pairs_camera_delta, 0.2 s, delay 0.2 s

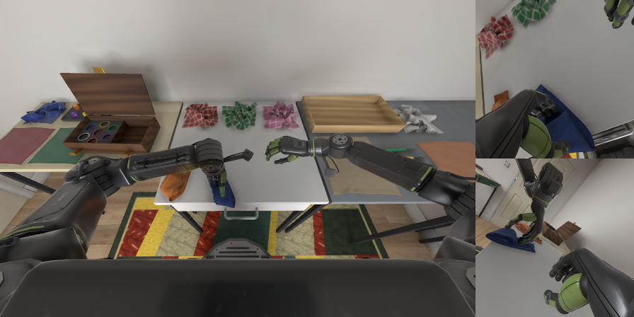R 138 4 618, -47 40 78, -85 -45 -28, 24, tips 15 27 124, 21 66 125, 4 67 125, -13 67 122, -27 68 110. L -57 107 588, 7 86 50, 15 48 -86, 56, tips 15 -11 124, 21 -82 125, 4 -82 125, -12 -82 122, -28 -84 109. Base. Head 0 55. Camera 1361, 0 -57 -82

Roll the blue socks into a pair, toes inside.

R: position x=+0 y=+0 z=+0 grip=-1 thumb thumb_x=+0 thumb_y=+0 thumb_z=+0 index index_x=+0 index_y=+0 index_z=+0 middle middle_x=+0 middle_y=+0 middle_z=+0 ring ring_x=+0 ring_y=+0 ring_z=+0 little little_x=+0 little_y=+0 little_z=+0 | L: position x=+0 y=-6 z=+3 rotation rx=+15.9 ry=-2.4 rz=+1.6 grip=+1 thumb thumb_x=+0 thumb_y=+0 thumb_z=+0 index index_x=+0 index_y=+0 index_z=+0 middle middle_x=+0 middle_y=+0 middle_z=+0 ring ring_x=+0 ring_y=-1 ring_z=+0 little little_x=+0 little_y=-1 little_z=+0 | base forward=+0 left=+0 turn_left=+0.0 | head pan=-0.2 tilt=+0.0
